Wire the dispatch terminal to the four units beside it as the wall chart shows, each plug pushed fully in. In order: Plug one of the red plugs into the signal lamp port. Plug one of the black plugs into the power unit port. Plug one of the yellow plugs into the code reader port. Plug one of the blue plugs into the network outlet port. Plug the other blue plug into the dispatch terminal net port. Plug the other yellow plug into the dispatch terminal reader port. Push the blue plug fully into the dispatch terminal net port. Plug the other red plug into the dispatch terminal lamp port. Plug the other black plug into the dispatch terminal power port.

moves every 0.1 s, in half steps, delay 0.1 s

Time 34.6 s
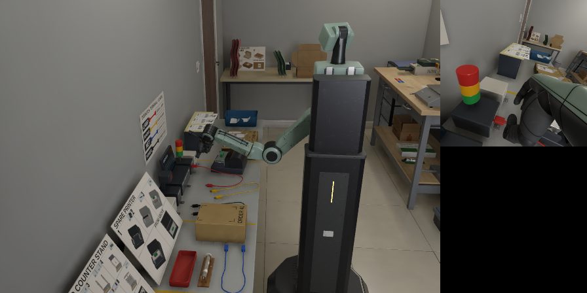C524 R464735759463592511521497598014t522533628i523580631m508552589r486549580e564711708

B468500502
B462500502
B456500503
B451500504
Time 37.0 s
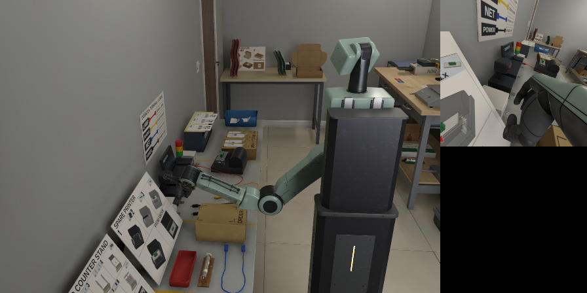C524 R446735640462592509516497599014t522533628i523580631m508552589r486549580e548711594

hold
hold
R522496506499502494500
R545494516496504489500
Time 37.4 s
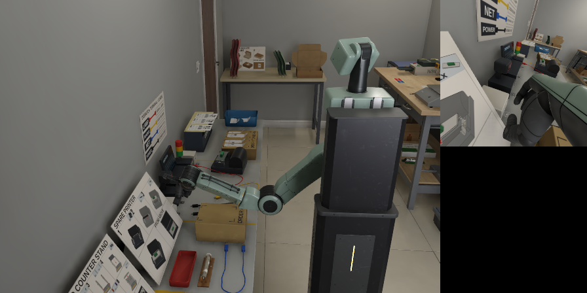C524 R448735640464593509517497599014t522533628i523580631m508552589r486549580e548712594

R567492527494506485500
R583490532494506481500
R588490532492508477500
R584492529492508477500
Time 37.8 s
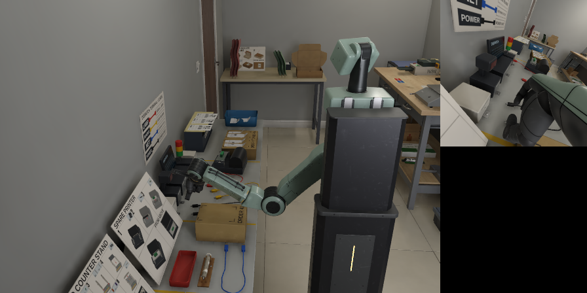C524 R465733646477597506521499598014t522533628i523580631m508552589r486549580e553715598

R565492524495506482500
R546494518495504487500
R525498509
hold
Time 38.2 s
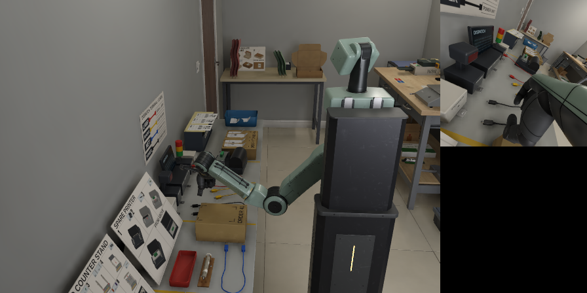C524 R476732650485599503524501597014t522533628i523580631m508552589r486549580e555716601

hold
hold
hold
hold
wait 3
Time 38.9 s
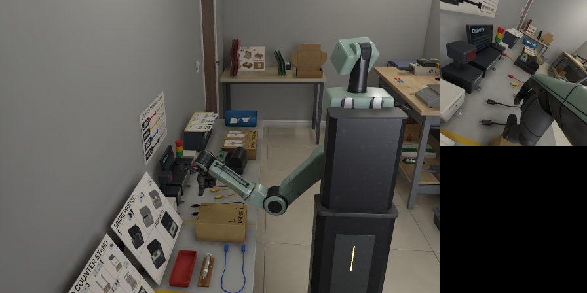C524 R476732650486599503524500597014t522533628i523580631m508552589r486549580e555716601

hold
hold
hold
R499500498
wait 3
R496518500t500498501i500502500
R491538500
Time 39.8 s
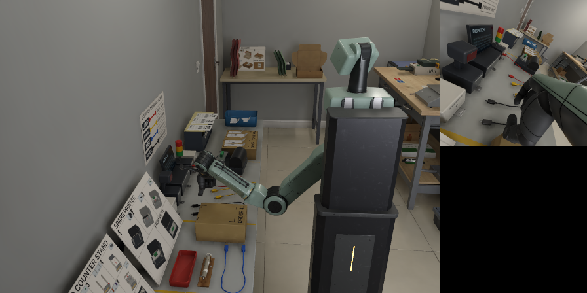C524 R476733650486599503524500597014t522533628i523580631m508552589r486549580e555716600

R487558500500502500500t500498500
R483568502
R481574503500502500500
R483572502
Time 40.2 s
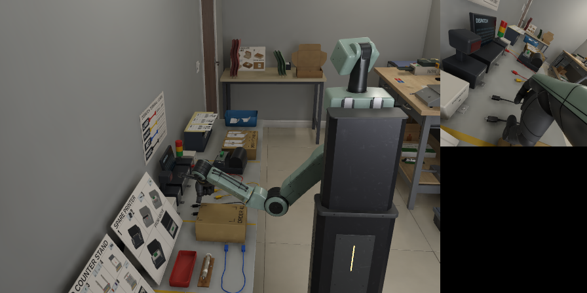C524 R472746650487599503525500597017t522531629i523582631m508552589r486549580e556717600

R485564501
R487554500501502502500
R489540501
R491528500
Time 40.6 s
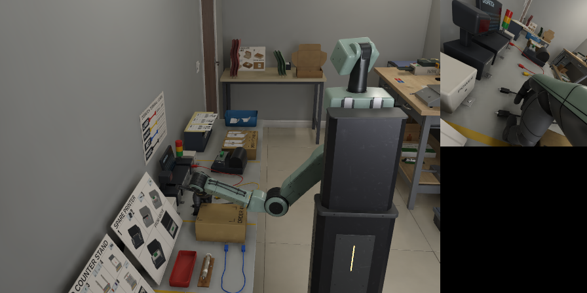C524 R469760651487599504526500596017t522531628i523582631m508552589r486549580e556717600

R492524502
R494522501
R496512502
hold
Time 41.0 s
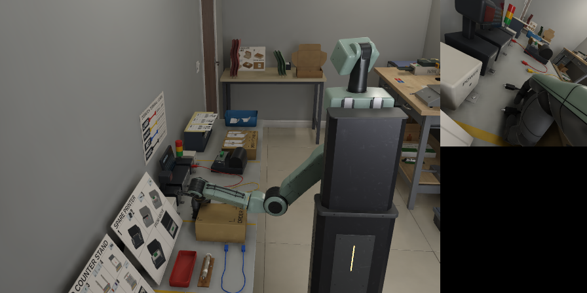C524 R467765651487599504526500596017t522531628i523582631m508552589r486549580e555716600

R502500499
hold
hold
hold
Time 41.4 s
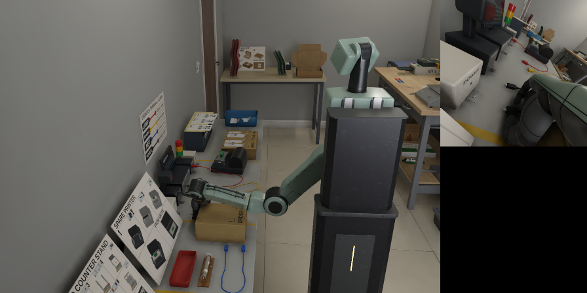C524 R467765651486599504526500596017t522531628i523582631m508552589r486549580e555717600

hold
R499482507
R500466516
R500470541
R500488566
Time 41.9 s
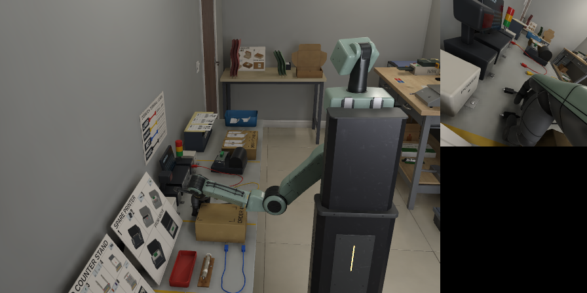C524 R467760655486599504526500596017t522531628i523582631m508552589r486549580e554715602

R499500569500498500500
R498506558
R498510538
R496512518
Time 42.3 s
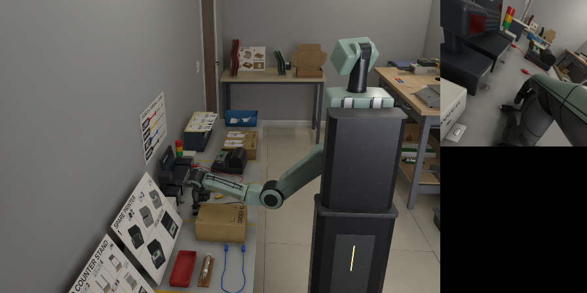C524 R467761668487599503525500597017t522531628i523582631m508552589r486549580e552712608

R495518507
R495522503
R496514500
R497504499
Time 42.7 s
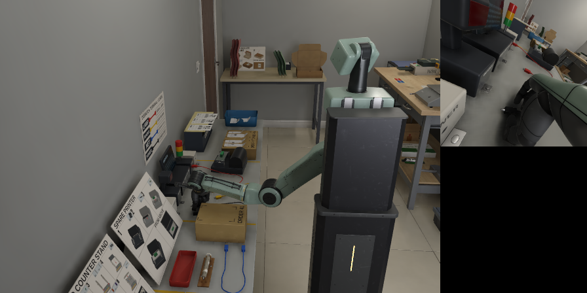C524 R466765669487599504526500597017t522531628i523582631m508552589r486549580e551711609

hold
R502500499
hold
hold
hold
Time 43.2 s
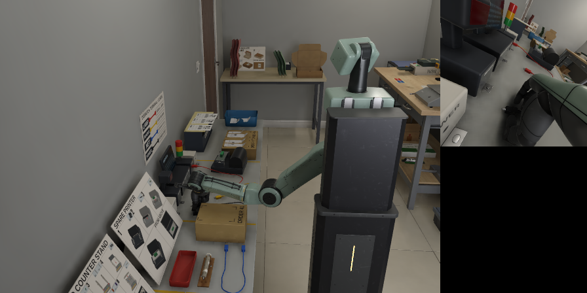C524 R466765669486599504526500597017t522531628i523582631m508552589r486549580e551711609

Rt500503500i500496500
Rt500505500i500495500
Ri501495500
Ri501495500
Ri501495500
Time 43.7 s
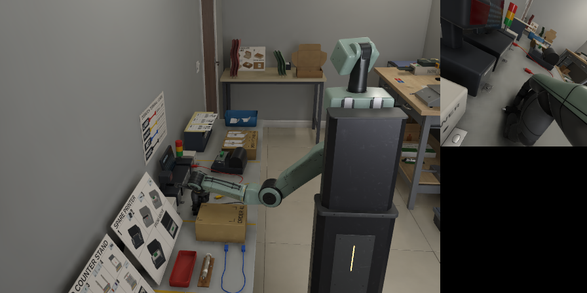C524 R466765669486599504526500597010t522535629i524576631m508552589r486549580e551711609

Rt500501500i500495500
Rt500502500i500495500
Rt500503500i500495500
Rt500504500i501495500
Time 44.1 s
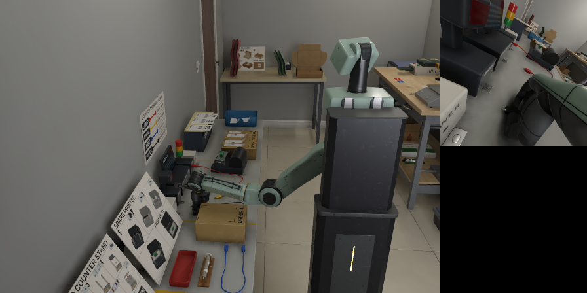C524 R466765669486599504526500597005t522537629i524570631m508552589r486549580e551711609

Rt500504500i501495500
Rt500502499i501496498
Rt501510495i502489493m500500497r500500497
Rt502518490i503483488m500499496r500500496
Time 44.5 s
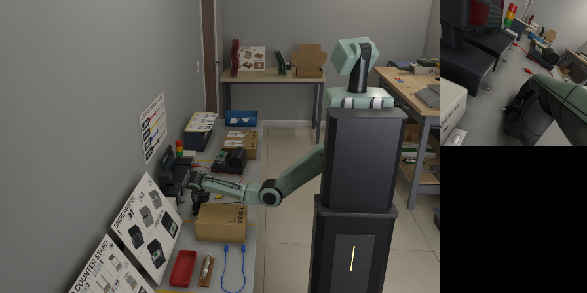C524 R466765669486599504526500597001t522539628i525567630m508552589r486549579e551711609

Rt503520489i504482488
Rt502521489i504480487m500500496r500500497
Rm500500496r500500497
Rm500500496r500500497
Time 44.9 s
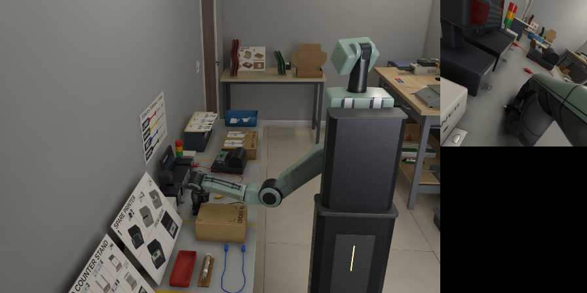C524 R466765669486599504526500597000t523540628i525567631m508552584r486549574e551711609

Rm500500496r500501497
Rm500500496r500501497
R499488498
R500468496497500499500m500501497r500501497
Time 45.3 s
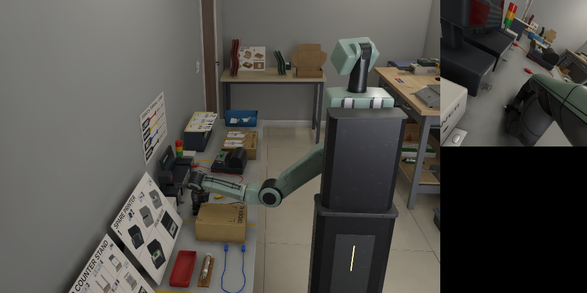C524 R466764669486599504526500597000t522540628i525567631m508552579r486550571e551711609

R500448484489500501500
R504436466477502504500
R504436450466502505500m500501498r500501498
R504446441459502504500
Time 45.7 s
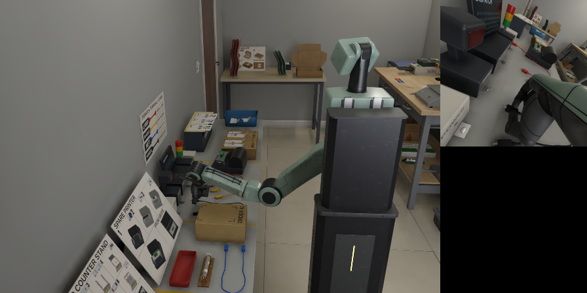C524 R466752661484598489526515595001t522540628i525567631m508553577r486551568e551711610

R503460443462502505500
R504470457470502503500
R504480473480500502500
R500490488491500500500
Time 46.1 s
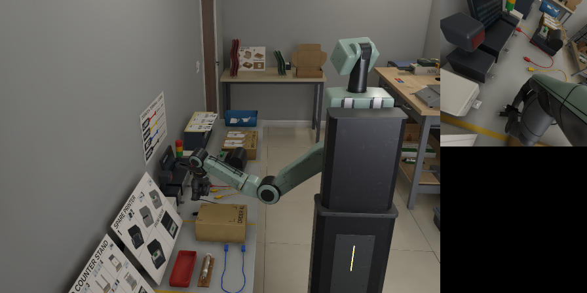C524 R467745651481593469527535590001t522540628i525567631m508554575r486551567e550709611

hold
hold
hold
hold
hold
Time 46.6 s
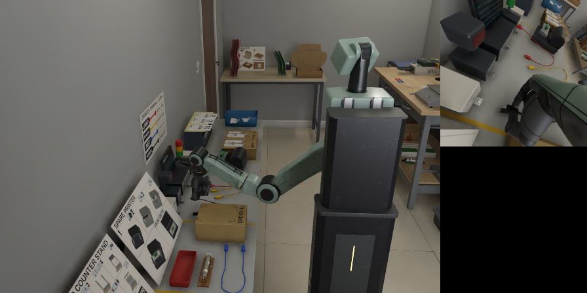C524 R467744650481592467527537589001t522540628i525567631m508554575r486551567e550709612

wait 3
R518494508506498499500
R539488517512496498500
R561492528519494497500
R578498535525492496500
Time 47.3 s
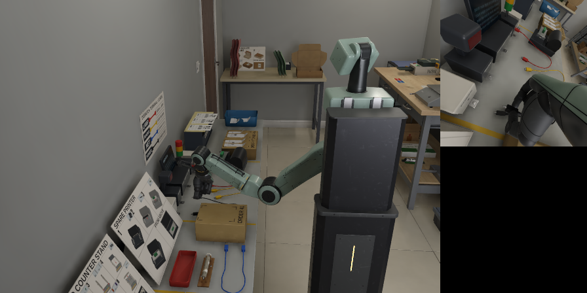C524 R472743653482595473525531592001t522540628i525567631m508554575r486551567e555714611

R586514537528492496500
R587530539529492498500
R578548535526492497500
R563560527521494497500
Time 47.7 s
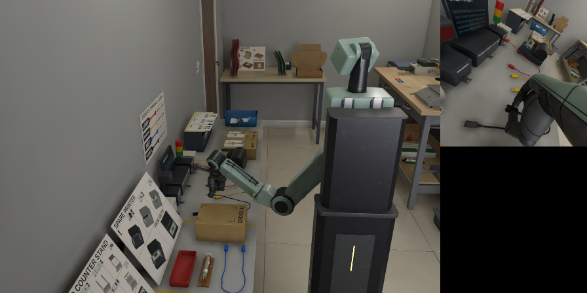C524 R491747662485598492519511597001t522540628i525567631m508554575r486551567e572726606

R547556520517496498500
R533544514511498499500
R518536508506498499500
R506534503
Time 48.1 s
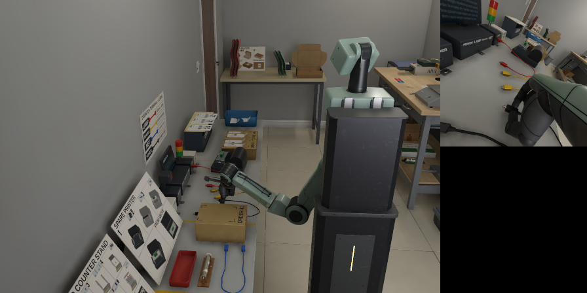C524 R500758667486599501516501599001t522540628i525567631m508554575r486551567e582731602

R503532501
R500528500
R500516500
hold
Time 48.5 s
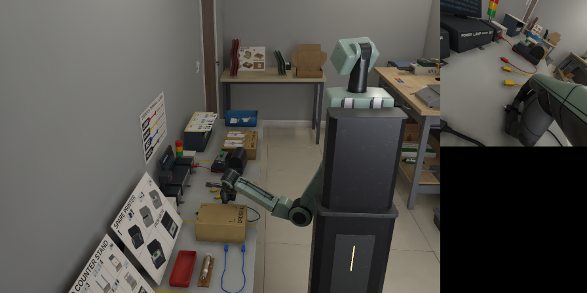C524 R501765667487599502516500599001t522540628i525567631m508554575r486551567e583732602

hold
Rt502516492i503484491
Rt501506497i501494497
Rt500499500i499500500
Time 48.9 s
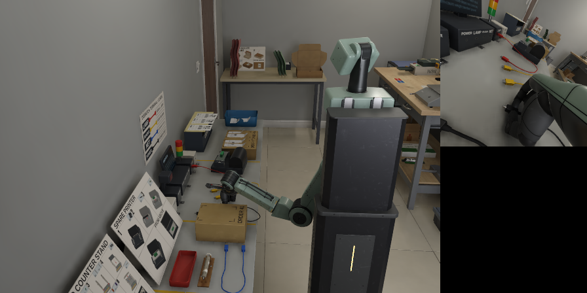C524 R501765667487599502516500599001t523540628i525567631m508554575r486551567e583732602

Ri499501500
Rt500499500i500501500
Rt500499500i500501500
Rt500498499i500502499
